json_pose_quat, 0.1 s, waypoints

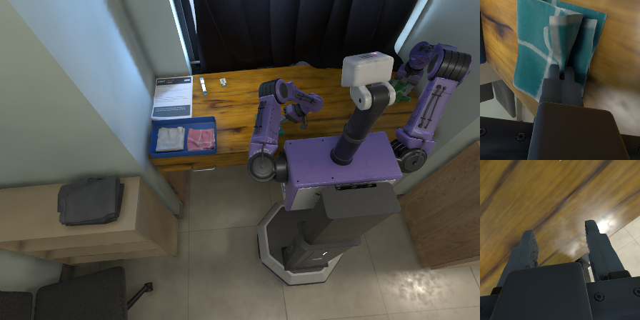R 494 -455 161, -1 0 -100, -57 -82 0, 56. L 471 109 23, 3 74 -67, -2 -67 -74, 3. Base. Camera -342 318 1179, 47 0 -88, -8 -100 -4
{"right": {"position": [0.494, -0.455, 0.161], "rotation": [0.000, 0.954, -0.301, -0.004], "gripper": 0.056}, "left": {"position": [0.471, 0.109, 0.023], "rotation": [0.406, -0.914, 0.016, -0.010], "gripper": 0.003}, "base": [0.000, 0.000, 0.000]}

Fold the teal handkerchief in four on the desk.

{"right": {"position": [0.494, -0.456, 0.162], "rotation": [-0.001, 0.955, -0.298, -0.003]}, "left": {"position": [0.470, 0.110, 0.023], "rotation": [0.407, -0.913, 0.017, -0.007]}}
